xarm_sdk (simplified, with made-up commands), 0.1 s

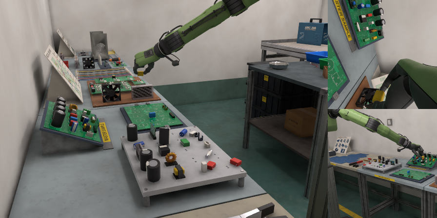R 337 -756 143, -14 -71 -69, 97 -24 5, 12, tips 17 28 124, 15 65 125, 7 45 63, -10 43 56. Base. Camera 954 384 414, -51 -79 -33, -84 55 -2
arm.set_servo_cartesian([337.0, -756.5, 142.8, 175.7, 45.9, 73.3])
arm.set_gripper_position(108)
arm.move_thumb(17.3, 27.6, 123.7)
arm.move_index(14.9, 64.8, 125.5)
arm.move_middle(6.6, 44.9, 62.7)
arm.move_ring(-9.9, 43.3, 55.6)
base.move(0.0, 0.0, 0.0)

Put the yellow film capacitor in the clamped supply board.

arm.set_servo_cartesian([337.0, -756.8, 121.5, 175.8, 45.9, 73.3])
arm.set_gripper_position(0)
arm.move_thumb(17.8, 36.0, 121.6)
arm.move_index(15.4, 56.3, 123.4)
arm.move_middle(6.6, 45.0, 63.0)
arm.move_ring(-9.9, 42.8, 55.8)
